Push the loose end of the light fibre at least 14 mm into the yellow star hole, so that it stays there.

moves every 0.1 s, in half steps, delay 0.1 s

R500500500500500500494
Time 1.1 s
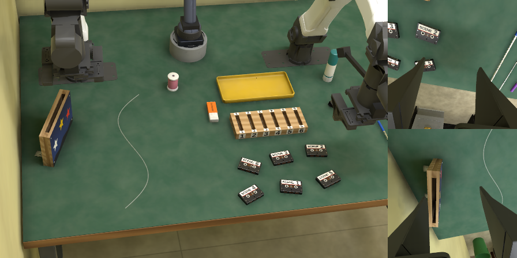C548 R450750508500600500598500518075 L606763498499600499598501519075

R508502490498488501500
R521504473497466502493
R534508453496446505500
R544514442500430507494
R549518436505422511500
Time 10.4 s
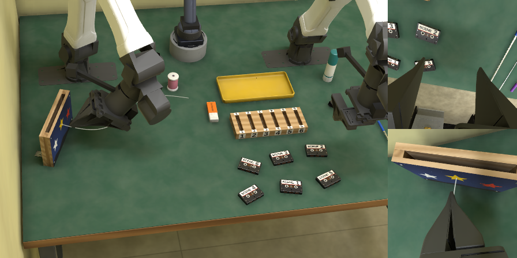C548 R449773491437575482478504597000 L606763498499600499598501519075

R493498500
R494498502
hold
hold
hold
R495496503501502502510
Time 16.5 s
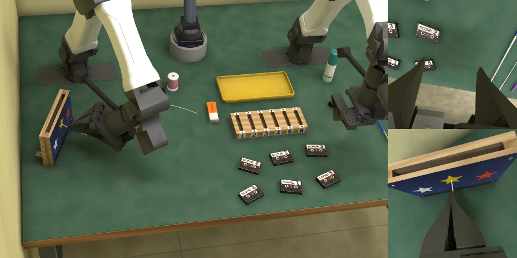C548 R448775491429570507514504599000 L606763498499600499598501519075

hold
hold
R496496505502502503507
R495496503
hold
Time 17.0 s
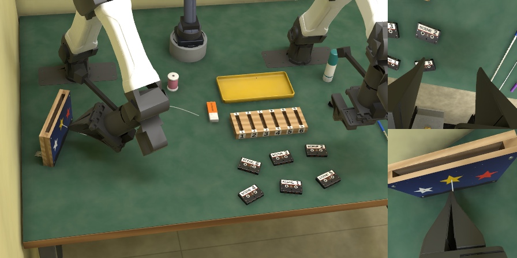C548 R448775491429570507514504599003 L606763498499600499598501519075

hold
hold
R495492503
R495486503501500502510
R497476502501496497500
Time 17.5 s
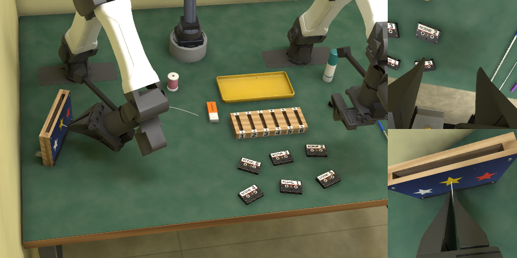C548 R447775491428569508515503599004 L606763498499600499598501519075

R498464501500492493512
R503452501500482486500
R507444500503474479510
R512440500505470473500
R514442500506468472510
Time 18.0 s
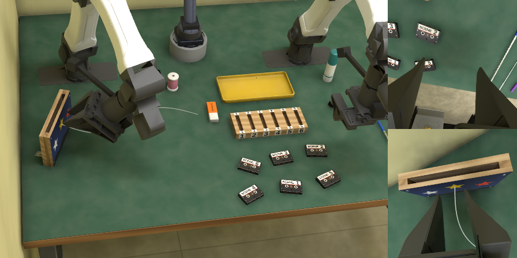C548 R448765491436576500503503600034 L606763498499600499598501519075

R514446500505470473500
R515454502505474478500
R511470503505484485500
hold
R501496502
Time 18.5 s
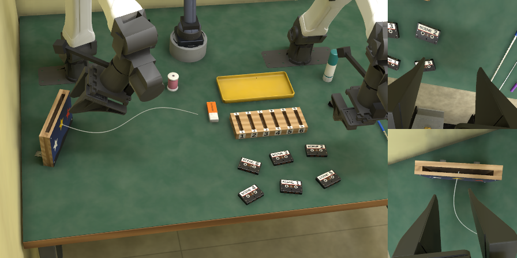C548 R451755491450586491484501599044 L606763498499600499598501519075

hold
hold
hold
hold
hold
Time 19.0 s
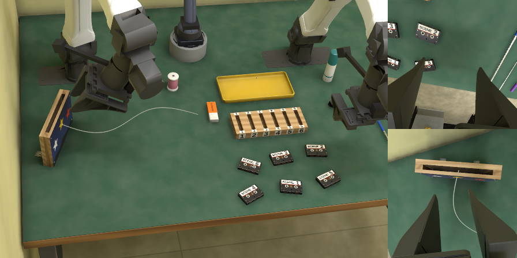C548 R451755491450586491484500599044 L606763498499600499598501519075

hold
hold
hold
hold
hold
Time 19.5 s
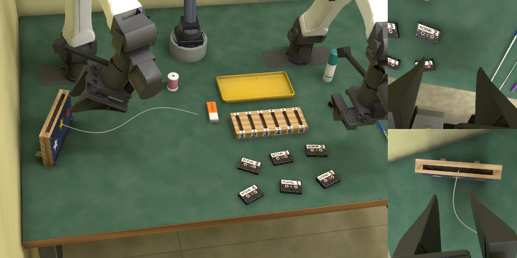C548 R451755491450586491484500599044 L606763498499600499598501519075

done
